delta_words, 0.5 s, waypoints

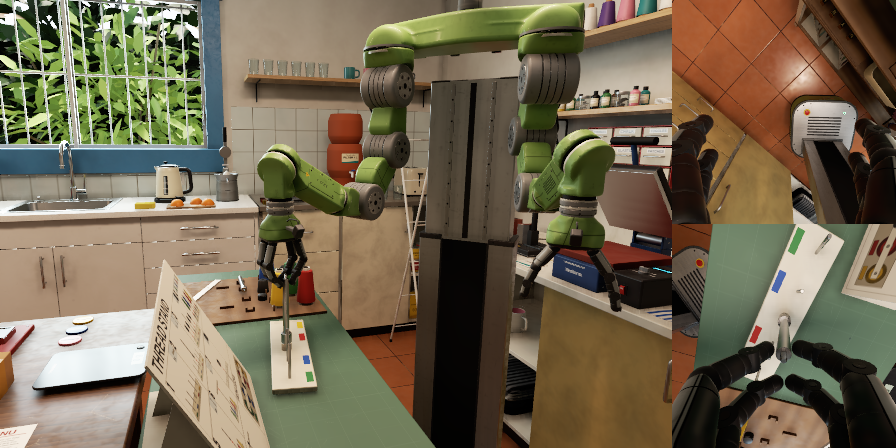R -120 307 973, 1 100 0, -81 1 -59, 15, tips 18 -16 146, 18 15 147, -18 8 146, -18 -9 146. L 433 277 795, 0 100 0, -88 0 48, 126, tips 18 74 147, 18 -74 147, -18 -74 147, -18 74 147. Base. Camera 484, 0 18 98, 100 -1 0

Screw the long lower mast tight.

R left 7 near 17 tipnear 1 ccw 63 open 7t500497500i500504500m500511500r500490501 L right 0 tipaway 0 B500500500
